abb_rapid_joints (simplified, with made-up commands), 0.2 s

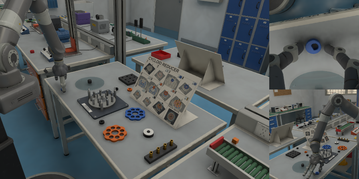R joints -26 48 -4 111 2 25 -43, 515 190 24, 0 0 -100, 61 79 0, 44, tips 0 -35 176, 30 124 157, 0 32 178, -30 122 159. Torso joints 833. Base. Camera -371 -853 722, 77 41 -48, 48 -88 2
MoveAbsJ [-26.2,47.5,-4.2,111.0,2.2,25.2,-43.4], v10, fine, tool0;
g_MoveTo 44.3;
Set_thumb [0.0,-35.2,176.1];
Set_index [30.3,124.3,157.0];
Set_middle [0.0,32.5,178.3];
Set_ring [-30.3,122.3,159.2];
Set_torso [833.1];
Set_base [0.0,0.0,0.0];

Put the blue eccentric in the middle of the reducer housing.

MoveAbsJ [-26.2,47.7,-4.2,110.9,2.1,25.2,-43.5], v10, fine, tool0;
g_MoveTo 34.1;
Set_thumb [0.0,-30.1,176.1];
Set_index [30.3,123.7,157.5];
Set_middle [0.0,27.6,178.3];
Set_ring [-30.3,125.2,157.3];
